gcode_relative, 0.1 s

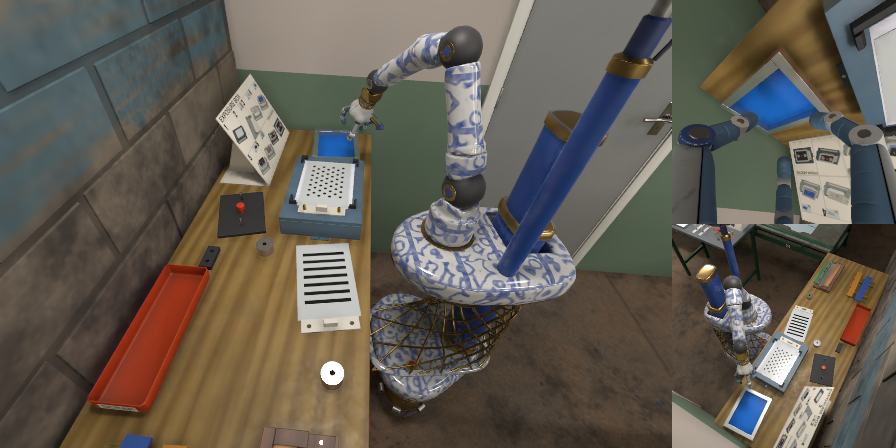R 312 -478 1006, 23 -44 -87, 95 31 10, 66, tips 0 -41 146, 35 20 146, -35 20 146. Base. Camera 470 701 1612, -7 -73 -68, -100 6 3

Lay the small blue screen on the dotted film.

G91 G1 X0.0 Y0.0 Z0.0 A0.0 B0.0 C0.0 S66.1
M100 (base) -7.1 -13.9 0.0
